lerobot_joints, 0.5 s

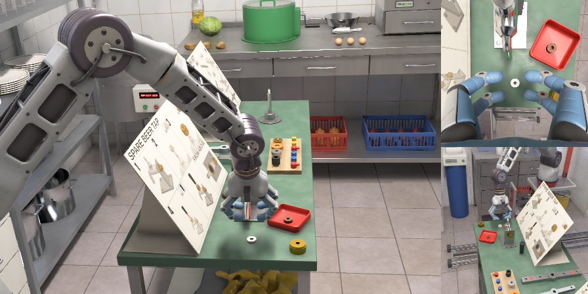R joints 54 40 97 27 35 14, 679 -475 69, 31 1 -95, 2 -100 0, 31, tips 18 -24 131, 18 23 131, -18 23 131, -18 -23 130. Torso joints 463. Camera -429 -574 754, 90 13 -41, 11 -99 -7
{"j1.pos": 54.0, "j2.pos": 40.4, "j3.pos": 97.2, "j4.pos": 26.7, "j5.pos": 34.7, "j6.pos": 13.7, "grip.pos": 25, "thumb_x.pos": 18.4, "thumb_y.pos": -24.2, "thumb_z.pos": 131.2, "index_x.pos": 18.4, "index_y.pos": 23.3, "index_z.pos": 130.6, "middle_x.pos": -18.4, "middle_y.pos": 23.5, "middle_z.pos": 130.8, "ring_x.pos": -18.4, "ring_y.pos": -23.3, "ring_z.pos": 130.5, "t1.pos": 463.0}

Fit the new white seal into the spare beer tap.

{"j1.pos": 54.2, "j2.pos": 43.1, "j3.pos": 96.3, "j4.pos": 27.8, "j5.pos": 35.0, "j6.pos": 9.1, "grip.pos": 25, "thumb_x.pos": 18.4, "thumb_y.pos": -23.6, "thumb_z.pos": 131.1, "index_x.pos": 18.4, "index_y.pos": 23.2, "index_z.pos": 130.8, "middle_x.pos": -18.4, "middle_y.pos": 23.5, "middle_z.pos": 130.9, "ring_x.pos": -18.4, "ring_y.pos": -23.3, "ring_z.pos": 130.6, "t1.pos": 463.0}
